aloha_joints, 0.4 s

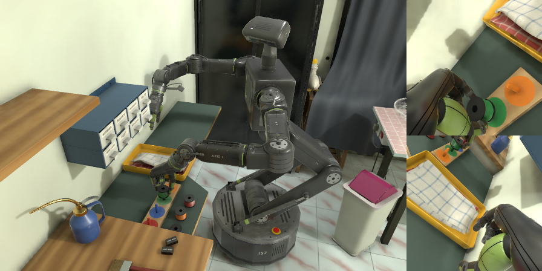R joints 88 20 -83 83 87 -58 -13, 540 42 852, 13 -4 -99, 29 96 0, 36, tips 15 12 124, 15 82 125, 6 44 74, -10 40 66, -21 39 60. L joints 78 84 -84 104 78 -47 -2, 477 427 789, 7 15 -99, -92 38 0, 22, tips 15 -20 124, 14 -70 125, 6 -45 63, -10 -42 56, -22 -42 51. Torso joints 264. Base. Camera 352 1298 1574, -3 -85 -53, -100 3 0
[1.360, 1.467, -1.465, 1.823, 1.369, -0.823, -0.027, 0.23, 0.015, -0.020, 0.124, 0.014, -0.070, 0.125, 0.006, -0.045, 0.063, -0.010, -0.042, 0.056, -0.022, -0.042, 0.051, 1.541, 0.341, -1.446, 1.442, 1.524, -1.017, -0.221, 0.38, 0.015, 0.012, 0.124, 0.015, 0.082, 0.125, 0.006, 0.044, 0.074, -0.010, 0.040, 0.066, -0.021, 0.039, 0.060, 0.264, 0.000, 0.000, 0.000]

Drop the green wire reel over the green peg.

[1.313, 1.454, -1.487, 1.810, 1.332, -0.757, -0.010, 0.07, 0.016, -0.036, 0.121, 0.017, -0.055, 0.122, 0.007, -0.045, 0.063, -0.010, -0.043, 0.056, -0.021, -0.041, 0.052, 1.541, 0.341, -1.446, 1.442, 1.524, -1.017, -0.220, 0.38, 0.015, 0.012, 0.124, 0.015, 0.082, 0.125, 0.006, 0.044, 0.074, -0.010, 0.040, 0.065, -0.021, 0.039, 0.059, 0.264, 0.000, 0.000, 0.000]
